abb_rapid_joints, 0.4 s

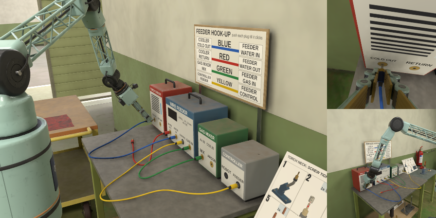R joints -53 67 91 87 -28 -40, 732 658 80, 58 -1 -81, -1 -100 0, 16. Torso joints 350. Camera 116 -1075 726, 37 88 -31, 92 -40 -5
MoveAbsJ [-52.6,66.6,91.5,87.5,-27.9,-39.8], vmax, fine, tool0;
g_MoveTo 15.6;
Set_torso [349.6];

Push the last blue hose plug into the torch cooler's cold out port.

MoveAbsJ [-51.5,67.1,89.8,87.9,-27.4,-41.6], vmax, fine, tool0;
g_MoveTo 0.0;
